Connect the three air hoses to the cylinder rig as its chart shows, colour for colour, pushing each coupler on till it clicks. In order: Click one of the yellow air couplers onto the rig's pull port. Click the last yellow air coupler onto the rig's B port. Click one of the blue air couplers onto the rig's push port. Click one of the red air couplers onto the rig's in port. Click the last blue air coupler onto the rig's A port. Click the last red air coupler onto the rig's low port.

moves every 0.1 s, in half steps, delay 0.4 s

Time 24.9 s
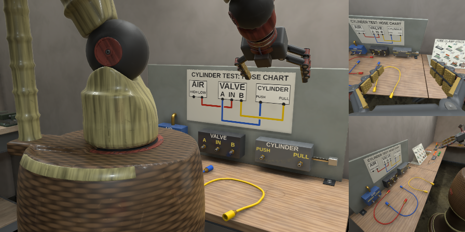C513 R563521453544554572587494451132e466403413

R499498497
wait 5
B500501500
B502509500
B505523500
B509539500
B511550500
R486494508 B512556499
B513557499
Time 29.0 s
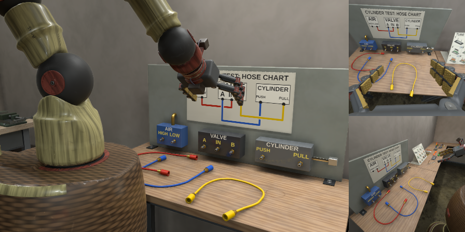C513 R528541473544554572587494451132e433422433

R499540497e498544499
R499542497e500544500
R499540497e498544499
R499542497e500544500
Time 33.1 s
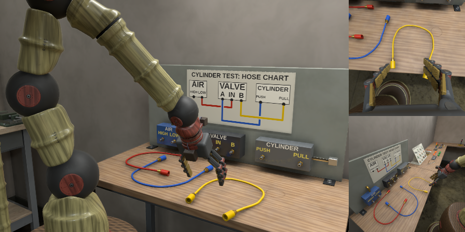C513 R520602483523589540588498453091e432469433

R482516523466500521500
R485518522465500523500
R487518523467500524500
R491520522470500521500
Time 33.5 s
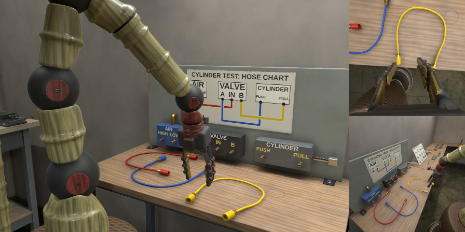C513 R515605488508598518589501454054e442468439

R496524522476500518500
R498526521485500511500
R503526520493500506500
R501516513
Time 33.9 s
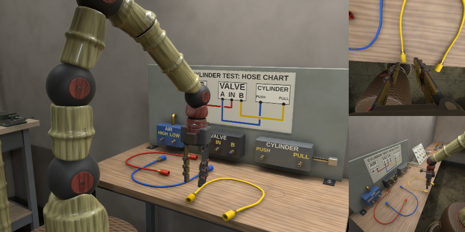C513 R512609494492599493588504453042e457472452

hold
hold
hold
hold
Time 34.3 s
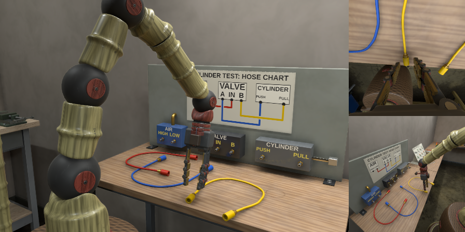C513 R513615498484597482588506453042e465476461

hold
R496496499
R496494499
hold
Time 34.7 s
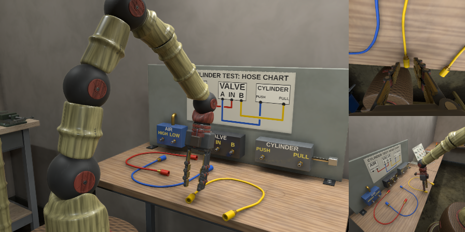C513 R513615498484597483588506453042e465476461

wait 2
R493510495500494500500
R490524494500490500500
R488534491
R490536492501496498500
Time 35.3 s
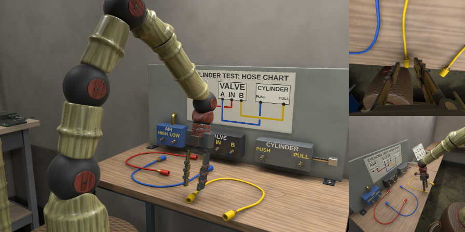C513 R513615498485597483588506453042e465476460

R492530493
R493520495
R497508497
hold
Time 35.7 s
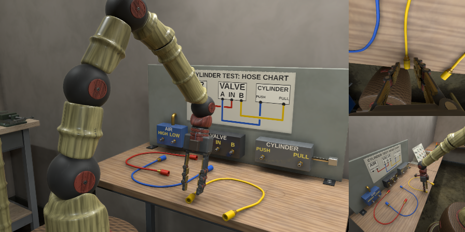C513 R511622497485597482590505457042e467477463

hold
hold
R498498499500500500470
hold
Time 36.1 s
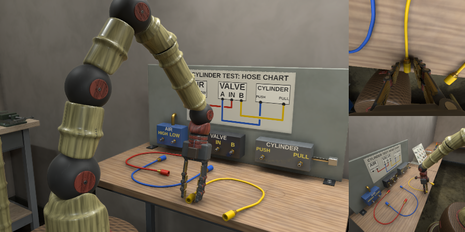C513 R511625496486597482590505457042e468478464

hold
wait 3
R496496499
hold
hold
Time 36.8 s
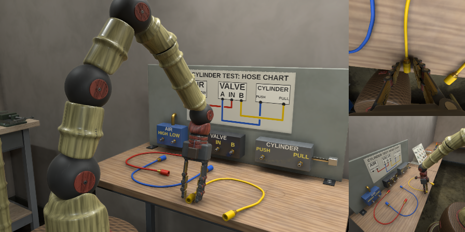C513 R511625497486597482590505457034e468478464

hold
hold
hold
R501484503
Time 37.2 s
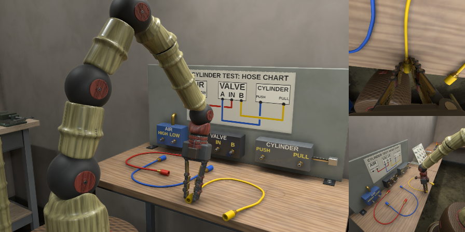C513 R510625497486597482590505457022e468478464

R503458508
R508434514500496500500
R509422516500488500500
R511424515500478500500
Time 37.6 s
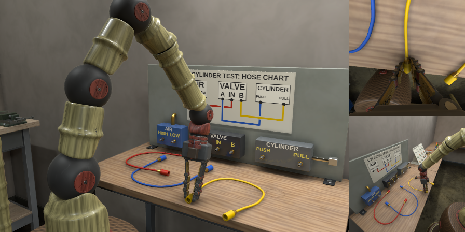C513 R510625497486597482590505457021e467478463

R512434513500468500500
R513442510500462500500
R512446509500460500500
R512444509502460501500
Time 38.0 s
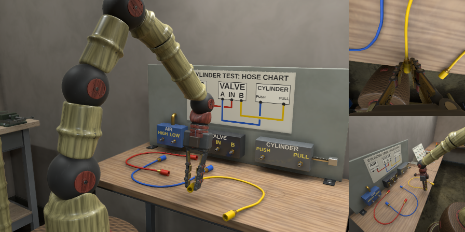C513 R512612500487597481593505463021e462474459

R514444508503462499500
R517446507501462498500
R517446507500460500500
R519446507500460500500
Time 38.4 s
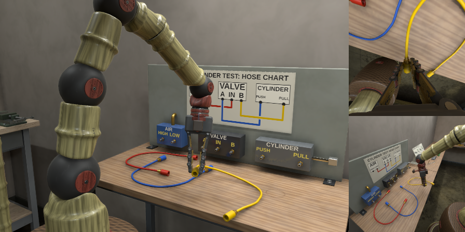C513 R515600502492597479599506489021e457472457

R519446507500460500500
R519446505501460498500
R520446504501462498500
R523448502502462501500
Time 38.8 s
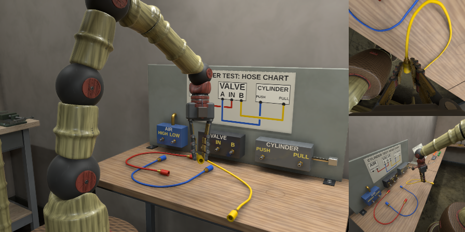C513 R519589504498598479598506518021e454471454

R525448503502460501500
R526448504500460500500
R527450502501460498500
R529450503501462498500
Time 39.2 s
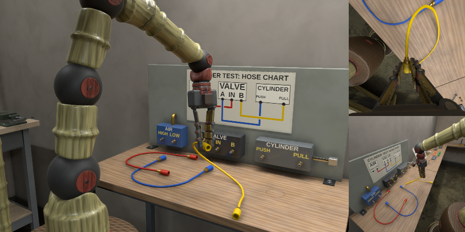C513 R524579505505598480589505545021e451469451

R530452501501462498500
R530452501500460500500
R532454500502460501500
R535454499503460499500
